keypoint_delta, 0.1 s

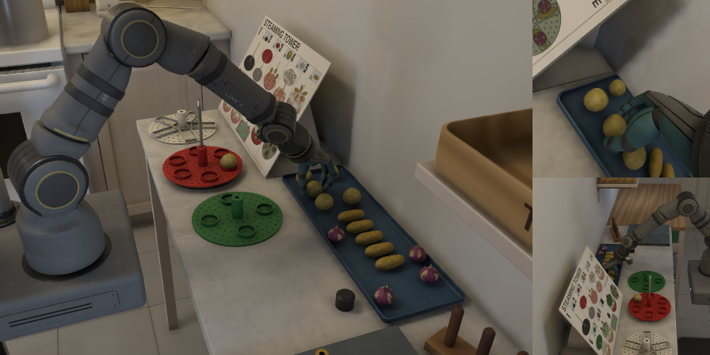R 110 613 951, 0 100 0, 85 0 53, 35, tips 13 15 105, 18 63 106, 4 62 105. Base. Camera 639, 0 53 85, 100 -1 0

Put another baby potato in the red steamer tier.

R501500500503500503496500498t500499500i500499500m500495500 B500500500
